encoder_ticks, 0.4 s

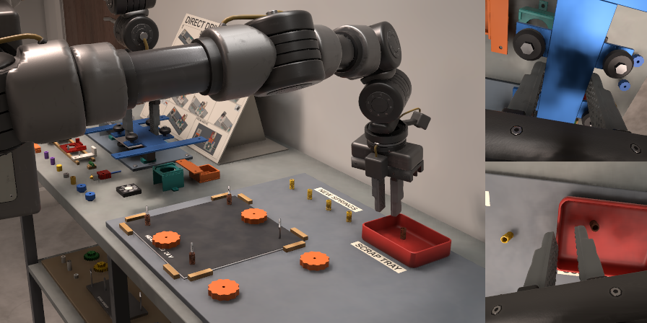R joints 95 2 -114 40 -67 19 106, 714 -138 929, 15 8 -99, 45 -89 0, 20. L joints 118 40 -124 134 -65 6 96, 402 276 975, 0 0 -100, -99 -13 0, 44. Torso joints 739. Camera 15 -1104 1456, 38 86 -36, 91 -41 -1
3123,2075,746,2505,1283,2264,3255,20,3395,2508,640,3569,1309,2113,3136,44,739

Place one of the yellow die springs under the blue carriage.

3127,1986,696,2485,1280,2334,3127,20,3396,2508,641,3570,1308,2114,3137,34,739
